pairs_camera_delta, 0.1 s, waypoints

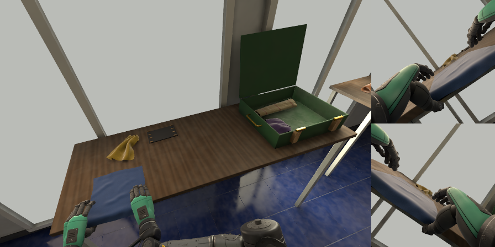R -197 322 727, -25 12 96, -35 -94 3, 76, tips 15 1 125, 21 92 125, 4 93 126, -12 93 122, -27 94 107. L -370 366 695, -5 8 100, 16 98 -7, 76, tips 15 -1 124, 21 -92 125, 4 -92 125, -13 -92 122, -28 -94 107. Base. Camera 700, -8 -77 -63

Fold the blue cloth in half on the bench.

R: position x=+0 y=-9 z=-8 rotation rx=+0.1 ry=+0.1 rz=+0.0 grip=+1 thumb thumb_x=+0 thumb_y=+0 thumb_z=+0 index index_x=+1 index_y=+0 index_z=+0 middle middle_x=+0 middle_y=+0 middle_z=-1 ring ring_x=+0 ring_y=+0 ring_z=+0 little little_x=+0 little_y=+0 little_z=+0 | L: position x=+0 y=-9 z=-9 rotation rx=-0.3 ry=+0.0 rz=-0.1 grip=+1 thumb thumb_x=+0 thumb_y=+0 thumb_z=+0 index index_x=+0 index_y=+0 index_z=+0 middle middle_x=+0 middle_y=+0 middle_z=+0 ring ring_x=+0 ring_y=+0 ring_z=+0 little little_x=+1 little_y=+0 little_z=+0 | base forward=+0 left=-1 turn_left=+0.0
